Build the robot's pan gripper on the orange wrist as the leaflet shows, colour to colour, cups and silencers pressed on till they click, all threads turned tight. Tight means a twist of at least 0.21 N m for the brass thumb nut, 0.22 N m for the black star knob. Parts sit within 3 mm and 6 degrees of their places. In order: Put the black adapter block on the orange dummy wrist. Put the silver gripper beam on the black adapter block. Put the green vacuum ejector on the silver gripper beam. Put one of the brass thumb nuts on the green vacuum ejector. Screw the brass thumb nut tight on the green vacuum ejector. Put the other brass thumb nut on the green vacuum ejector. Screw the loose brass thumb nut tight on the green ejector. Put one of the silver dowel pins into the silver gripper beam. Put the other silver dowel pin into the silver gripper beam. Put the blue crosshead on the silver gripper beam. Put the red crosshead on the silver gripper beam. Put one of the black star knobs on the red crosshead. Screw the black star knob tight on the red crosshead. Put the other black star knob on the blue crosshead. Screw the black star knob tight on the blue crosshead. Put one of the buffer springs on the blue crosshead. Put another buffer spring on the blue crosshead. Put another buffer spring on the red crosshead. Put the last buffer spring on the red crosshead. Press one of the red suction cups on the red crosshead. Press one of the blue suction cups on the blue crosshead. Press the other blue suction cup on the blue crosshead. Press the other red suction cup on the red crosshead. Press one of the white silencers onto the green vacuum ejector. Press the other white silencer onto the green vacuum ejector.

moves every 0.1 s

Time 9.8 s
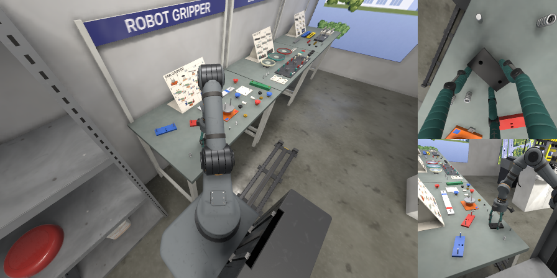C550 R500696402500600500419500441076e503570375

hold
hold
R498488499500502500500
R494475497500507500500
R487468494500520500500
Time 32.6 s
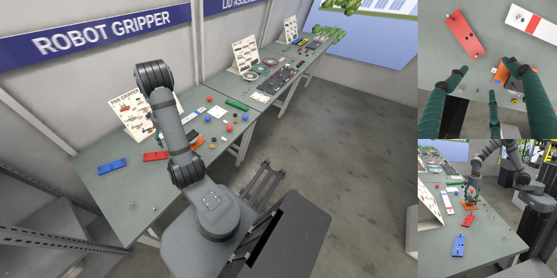C550 R442671383501600500471501596095e461556346

R456522485500508501500
R458521486501508501500
R464518488501506501500
R472513491501505501500
R481509494500504501500
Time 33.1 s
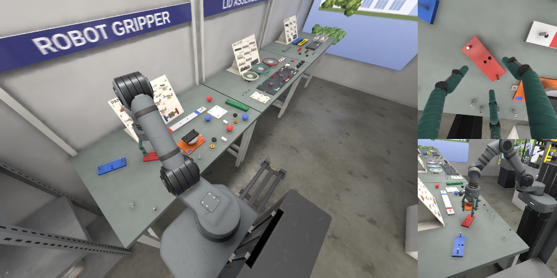C550 R423680376501600500483500599094e446564345

R488506497500502501500
R495502499
hold
hold
R500500500
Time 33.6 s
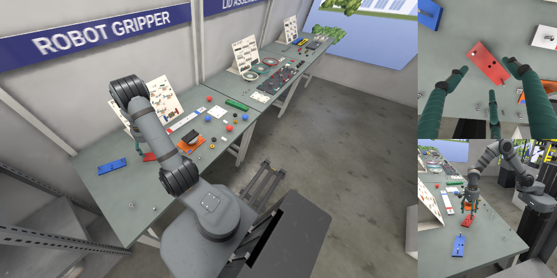C550 R418682374500600500486500599094e443565344

hold
hold
R502511498
R503523496
R503527496
R502524496
